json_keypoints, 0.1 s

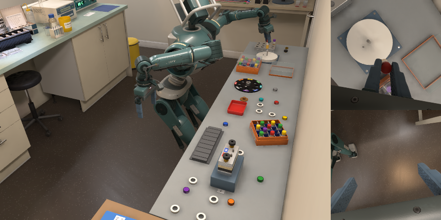R 57 -589 192, 0 0 -100, 0 -100 0, 110. L 379 477 163, 24 23 -95, 68 -73 -1, 17. Base. Camera 656 -1542 915, -39 74 -55, 90 44 -5
{"right": {"points": [57.3, -589.4, 311.9, 57.3, -524.5, 191.8, 57.3, -654.5, 191.9]}, "left": {"points": [350.7, 449.3, 276.1, 391.5, 462.9, 162.6, 366.4, 490.1, 162.9]}, "base": [0.0, 0.0, 0.000]}

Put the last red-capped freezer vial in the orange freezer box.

{"right": {"points": [57.3, -589.4, 311.8, 57.3, -524.5, 191.8, 57.3, -654.5, 191.9]}, "left": {"points": [362.3, 399.1, 276.1, 401.6, 413.5, 162.5, 379.9, 437.5, 162.6]}}
